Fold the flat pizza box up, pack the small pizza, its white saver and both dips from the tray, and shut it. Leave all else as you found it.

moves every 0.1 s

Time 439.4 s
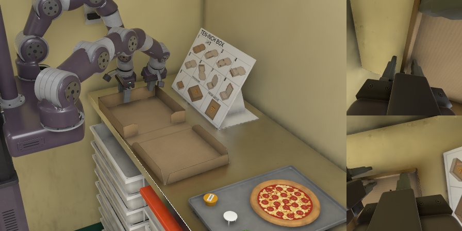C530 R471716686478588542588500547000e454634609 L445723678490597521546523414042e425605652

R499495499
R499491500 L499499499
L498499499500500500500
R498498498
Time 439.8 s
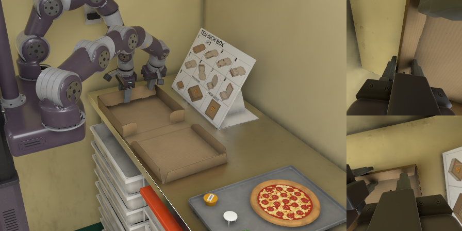C530 R471715686478589540588500547000e453632609 L445722678490597520546523414042e425604652

hold
hold
hold
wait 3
R494494509 L499499499494500498490
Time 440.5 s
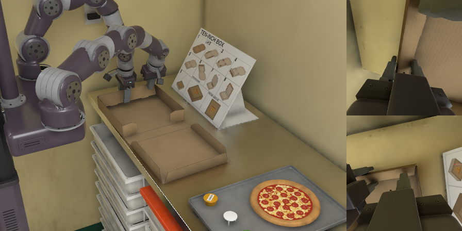C530 R471715686479589540588500547000e453632609 L445722678490597520546523414042e425604652

R489491518 L499498501490500495490
R491497513 L498499502493500496500
R497504504 L498499501497500498500
R500505499 L499500500494500497500
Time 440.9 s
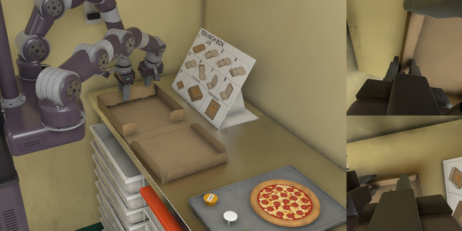C530 R468714692479589540588500547000e451637611 L445722679495599509546511412032e423602657

R500504497 L499502500491500495490
R500504497 L498503502494500496500
R500504497 L498503502498500499491
R500505496
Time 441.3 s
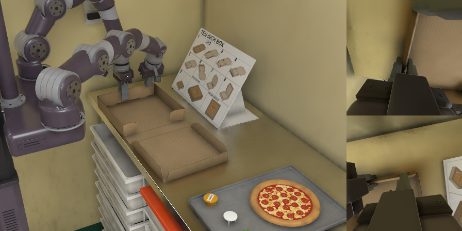C530 R468714692479589541588500547000e451638611 L444723679500600500547500412018e422603662

Re500504500 L500502499500500500497e504501503
hold
hold
hold
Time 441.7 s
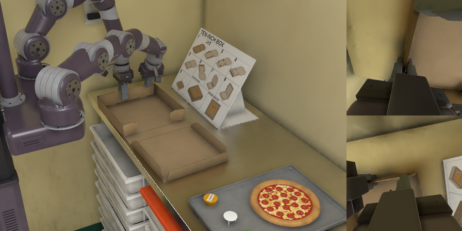C530 R468715691479589541588500547000e451638611 L444723679500600500547500412015e422603663

L500501498500500500492
R500505497
hold
hold
hold
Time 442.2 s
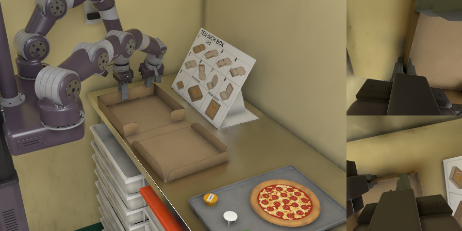C530 R468715691478589541588500547000e452638611 L444723680501600500547500412013e422603663

R500505496
hold
hold
hold
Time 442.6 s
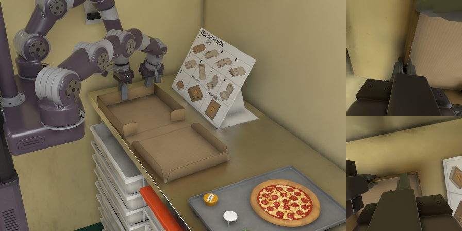C530 R468715691478589541588500547000e452637610 L444723680501600500547500412013e422603663

R500506497 L499501499504501503500
L499502500508501505500
R500507497 L499503500509501505500
L499504500509501505507
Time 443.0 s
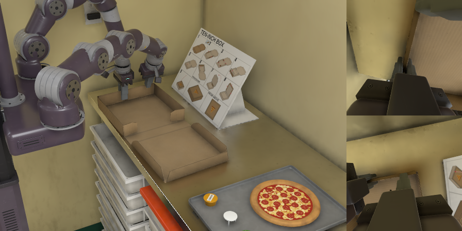C530 R468715691478589541588500547000e452638610 L444723680496600509547510412013e424603660

R499507498 L498506500510501506500
R499508498 L498506501510501506508
L498506501507501504505
hold
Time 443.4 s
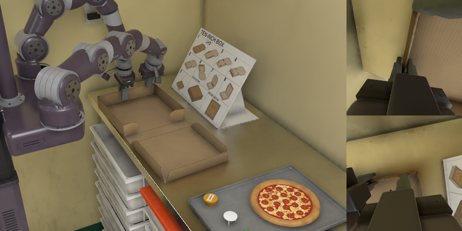C530 R468715691479588541588500547000e452638611 L444723681491598519546521414017e425605656

hold
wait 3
R499510497 L499506499
R499512497
R499514497 L499507499
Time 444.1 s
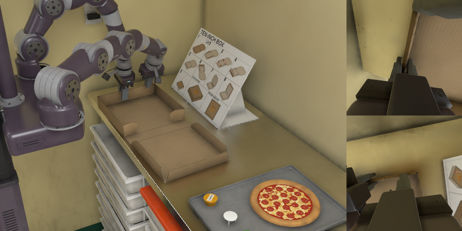C530 R468715691479588542588499547000e452638610 L444723681491598519546521414017e425605656

R499515497
hold
L499508499502500502508
hold
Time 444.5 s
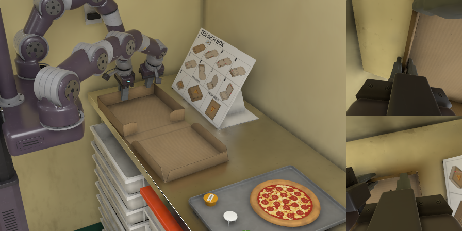C530 R469715691478588542588499547000e452638610 L444723681491598519546521414018e425605656

R499516497
L499508499500501501505
hold
hold
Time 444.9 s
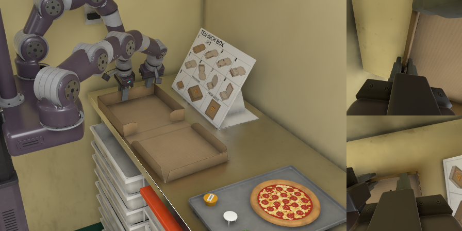C530 R469715691478588542588499547000e452639610 L444724681491598519546521414018e425605656

R499516497 L499508499501500502510
L499507499
hold
hold
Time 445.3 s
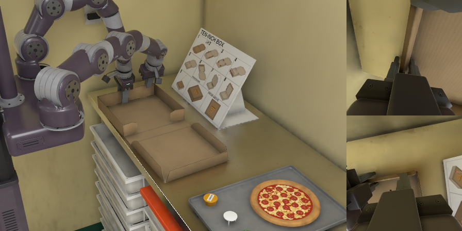C530 R469715691478588542588499547000e452639610 L443725680490597520546522414028e426607655

hold
L501500501500500500491
hold
hold
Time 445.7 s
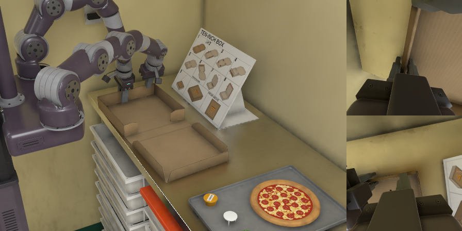C530 R469715691478588542588499547000e452639610 L443725680490597520546522414021e426606655

R499516497 L501500501500500500497
hold
hold
hold
hold
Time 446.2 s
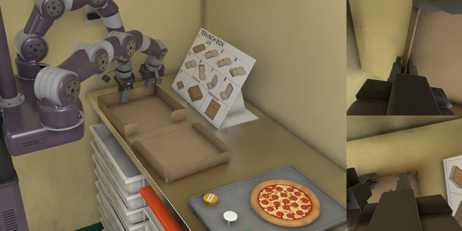C530 R469715691478588542588499547000e452639610 L443725680490598519546522414020e426606656

L502501501
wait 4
R499517497
hold
hold
hold
R499518497 L502502501
L502502501501501501500
hold
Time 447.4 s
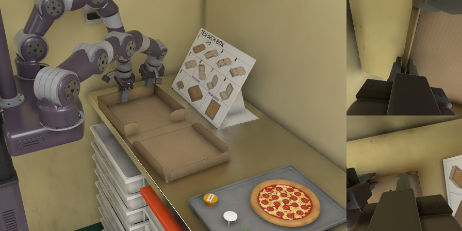C530 R469715691478588543588499547000e452639610 L443725680490598520546522414020e426606656

hold
L502503501
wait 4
L501503502
L501503504
L500504505
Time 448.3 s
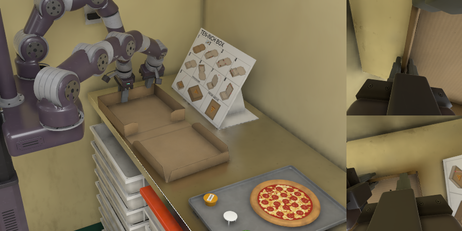C530 R469715691478588543588499547000e452639610 L443725680490598520546522414020e426607656

hold
L500505506
L499505507
L499506506
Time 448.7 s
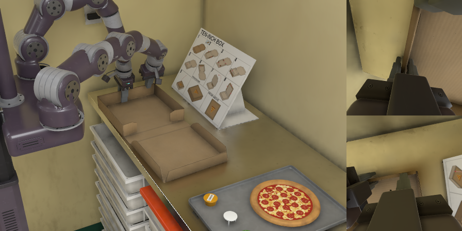C530 R469715691478588543588499547000e452639610 L443725681490598519546522414020e426607656

L500507505
L500507505
L500507505
L499508505
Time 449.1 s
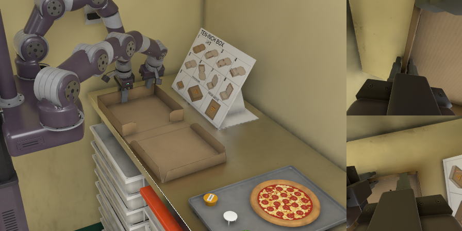C530 R469715691478588543588499547000e452639610 L443726681490598519546521414021e426607657

hold
hold
L499507505
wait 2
L499505504
L500504503
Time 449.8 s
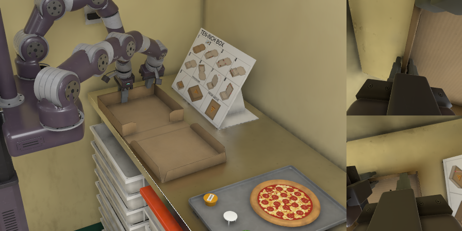C530 R469715691478588543588499547000e452639610 L443726681491598519546521414020e426607657

L500502502
L500500501501500501505
L500499501
R498516497 L501498501501500501508
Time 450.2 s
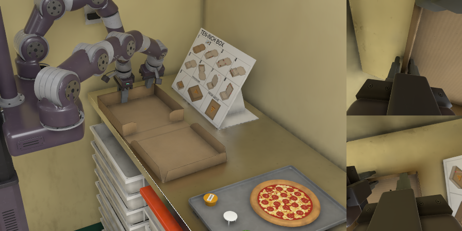C530 R469715691478588543588499547000e452639610 L443726681490598519546522414026e426607656

R499512497 L502496501501500501500
R499508497 L502496500501500501507
R499504497 L501496499
R499500498 L500495499
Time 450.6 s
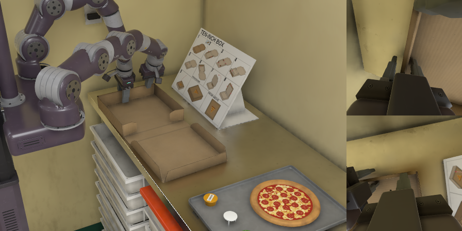C530 R469715691478588541588500547000e452638610 L444724681489597520545523414040e425606655

R499496498 L500496499
R499493498
L499499498
hold
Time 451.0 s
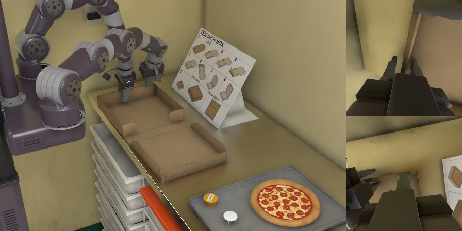C530 R469714691479589540588500547000e452636610 L444723682489597520545523414040e425605655

hold
hold
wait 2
L498499497
hold
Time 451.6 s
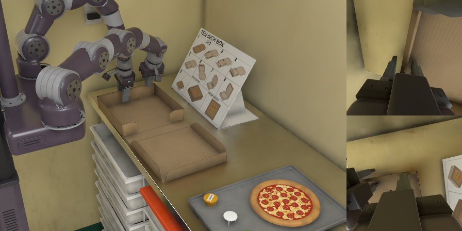C530 R469714691479589540588500547000e451636610 L443723681489597520545523414040e425604655

L498499498
hold
hold
R500497498 L500498498
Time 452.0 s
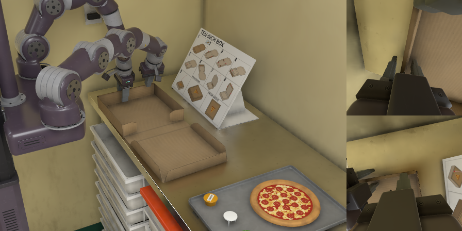C530 R469714691479589540588500547000e451636610 L443723681489597520545523414040e425604655

R501485494 L501489497
R502474491 L501477496500500500496
R501480492 L501466495
R501492492499501500500 L501462495
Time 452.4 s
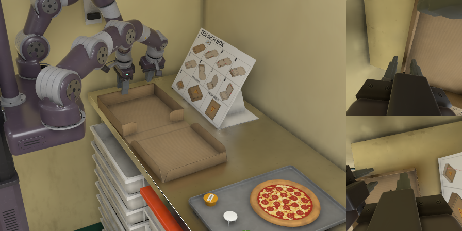C530 R469706688479589540589500546000e452628609 L444712680490597520545523414036e422597652

R506493474497508501500 L501474497
R513491451495516502500
R516492439494520503500
R516495435493523504500
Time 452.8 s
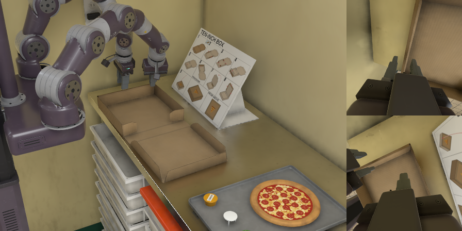C530 R476704668486591539597506523000e453611600 L444708679489597520545523414036e419592650

R516496435492524504500
R516497435491524503500 L501498496500500499491
R516497436491524503500 L510492482498500499500
R516497435492524504500 L519487466497501498488
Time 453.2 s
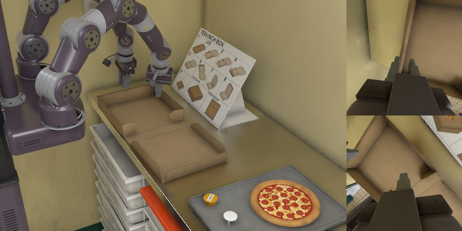C530 R483702640494595532598511485000e455598587 L447706674490598518546521413019e420591648

R517497433492524504500 L524489456496502498500
R517497434491524503500 L526492453494502497492
R516498435491524503500 L527494453493502497500
R516498436491524503500 L527495453494501497489
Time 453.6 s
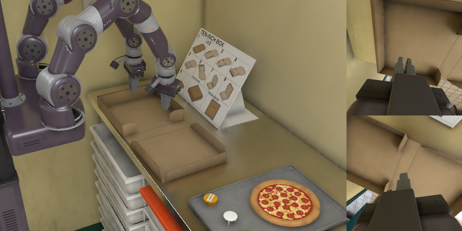C530 R490701615499597524588513453000e458590574 L458702656494599512544513411011e422589639

R515497436491524504500 L526495453494501497500
R515497435491525504500 L527494453493502496500
R515497435491525503500 L526494452493502497500
R515497435492524503500 L526495452493502497500
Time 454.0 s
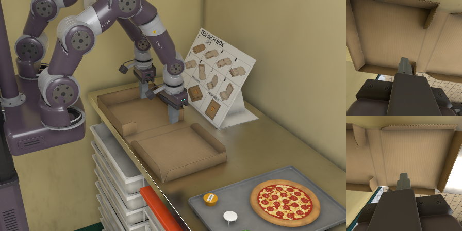C530 R498700583500599512560509421000e461586562 L471700633499600503542503409000e426590629

R515497435493522504500 L527495453493502497500
R513497440493519503500 L525495456494501497500
R508498464495511501500 L515496473496500498500
R502498488
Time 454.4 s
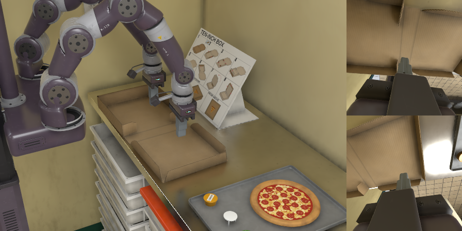C530 R503699563498600506541506409000e464585551 L480698618501600497541497409000e429593622

hold
R498499502499500500500 L498499501
hold
B500496501
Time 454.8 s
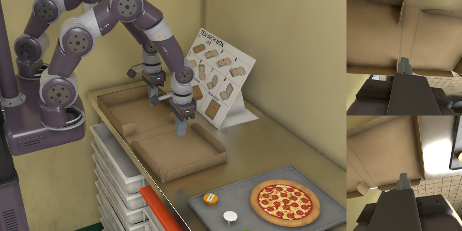C530 R503699563498600505541505409000e464586551 L480698618502600496541495409000e429593622

B499489502
B497481503
B496474505
B496467506
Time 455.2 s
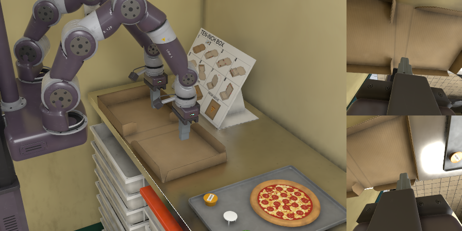C530 R506699558498600504542505409000e467586545 L482698612502600495542495409000e431593616

B496461507
B495455509
B494449510
B493444510
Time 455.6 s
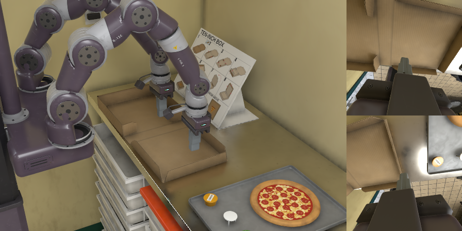C530 R514699540498600504544505410000e475586529 L489698594502600496544495410000e437593598

B493440511
B493437512
B492435512
B492433512
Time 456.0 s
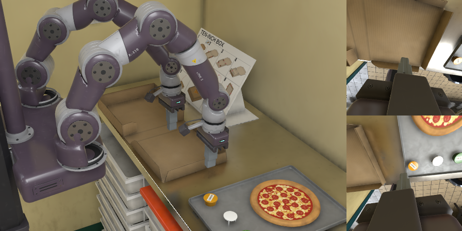C530 R524699521498600505547505412000e486586506 L497698574502600496547495412000e446593574

B492433512
B492433512
B493434512
B493437512
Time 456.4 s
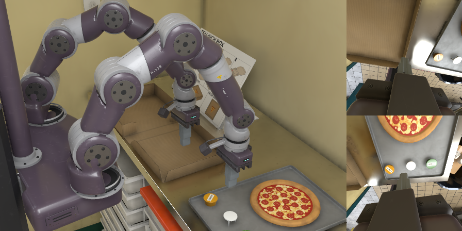C530 R538699495497600505551505414000e499586482 L509698547502600496551495414000e457593549

R499499501 B493440511
B493444510
B494448510
B495453509
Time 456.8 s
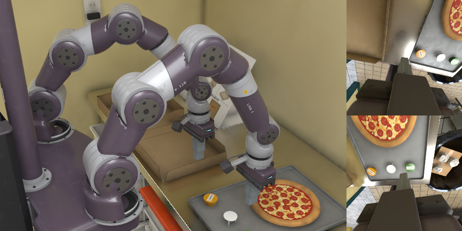C530 R549699477497600505553505416000e511586462 L518698528503600496553495416000e466593527

B495460507
B496466506
B497473505
B497480504
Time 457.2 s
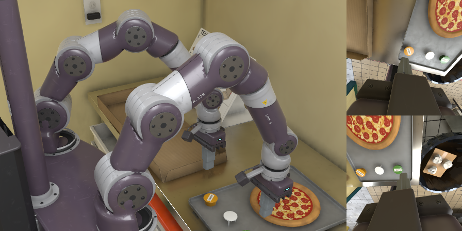C530 R556699467497600505555505417000e518586450 L524698517503600496555495417000e472593515

B498488502
hold
hold
hold
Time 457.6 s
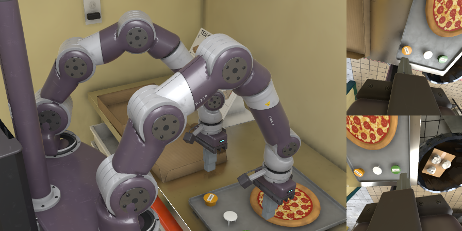C530 R556699466497600504555505417000e520586447 L524698516503600496555495417000e474593512

hold
hold
R522509510501497499500 L515508506501497499500
R544518522503494497500 L531518514502494497500
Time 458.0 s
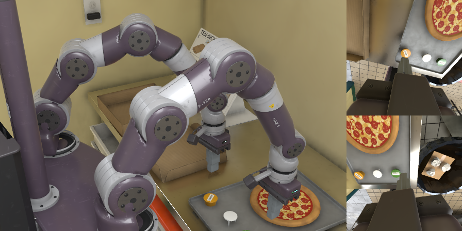C530 R560700467498600505557505418000e523588449 L527699517503600497557495418000e476595512

R554522527503492496500 L538523518503492496500
R554522526503491496500 L537522518504491496500
R552521525504491495500 L536521516504490495500
R551520524504492495500 L535521515503490495500
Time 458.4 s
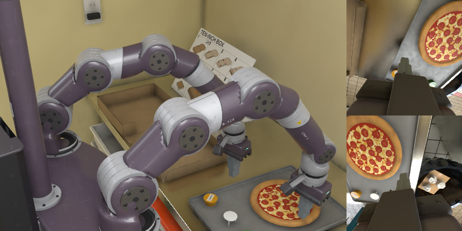C530 R587712480501599510568506427000e536606454 L546711525509600503568496427000e485609515

R551520525504492495500 L535521516503491495500
R549520525503493495500 L533519516503493495500
R530512516502496496500 L520512511502496497500
hold
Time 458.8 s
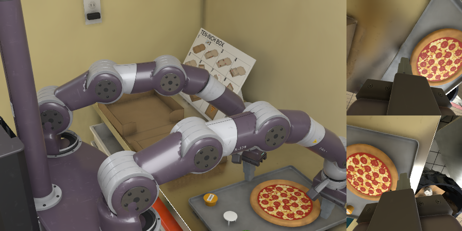C530 R604719489504599513574506433000e544627457 L558718531512599507574496433000e492624517

hold
hold
R499499500 L499499500
hold
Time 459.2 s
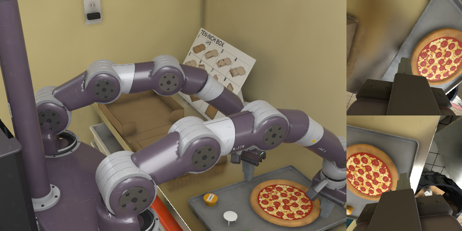C530 R603719488505599514574505433000e544627457 L557717531513599507574495433000e492624517

R500505503 L502505501
R500513507 L503513501
R499516507 L503517501
R498514504 L502515500
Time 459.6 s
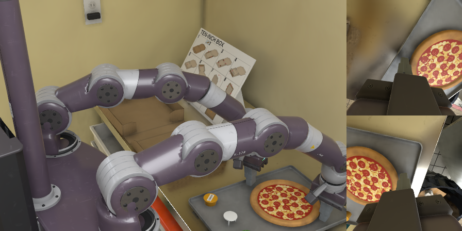C530 R604725491505599514574505433000e545632459 L559723531513599507574495433000e493630517

R498510502 L500511499
R497506501 L499506499500500499500
R495502502 L501502498
R492500505 L504500495
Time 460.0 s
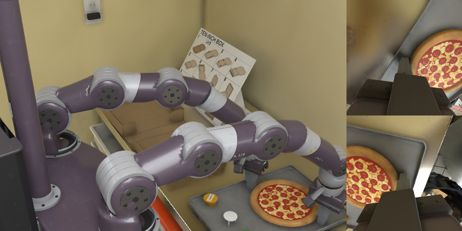C530 R603727492505599514574505433000e545635459 L560726530513599507574495433000e494633517

R491499508 L507501492
R490499508 L508501491
R490498508 L508499492
R492495506 L506496493
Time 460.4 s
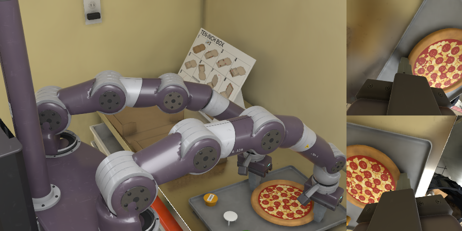C530 R601727494507599513574503433000e544632461 L562726528511599508575497434000e495636515

R493488505 L505489495
R493479504 L503477496
R488468507501499502500 L496465499
R480459513501498502500 L486457505499499498500
